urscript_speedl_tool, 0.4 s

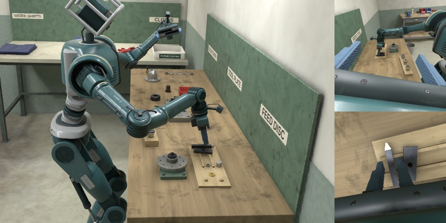R 190 702 1477, 24 97 1, 7 -1 -100, 25. L 25 359 2010, 6 7 -100, -96 28 -4, 110. Base. Camera 758, 1 36 93, 100 -4 0

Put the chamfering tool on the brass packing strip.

speedl(in_tool([-0.011, 0.000, 0.040, 0.00, 0.00, 0.00]), a=5) # right
rq_move(197) # right
speedl(in_tool([0.000, 0.000, 0.000, 0.00, 0.00, 0.00]), a=5) # left
rq_move(0) # left
set_base([0.000, 0.000, 0.000])
